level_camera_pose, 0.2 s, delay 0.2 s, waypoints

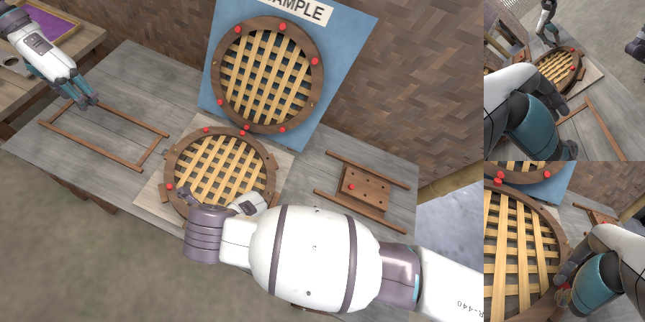R 86 644 173, 1 100 1, 82 -1 57, 4, tips 21 46 152, 34 69 154, 8 72 154. L -364 528 436, 3 100 0, -89 2 45, 42, tips 21 -26 153, 29 -89 154, 6 -89 155. Base. Camera 729, 12 87 47, 99 -13 0
R521661293501600501582499557004t500500500i500500500m500500500 L409632359503600500411502545042t500500500i500500500m500500500 B500500500

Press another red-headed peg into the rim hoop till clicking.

R521662293500600500582500557003t501499500 Li500501500
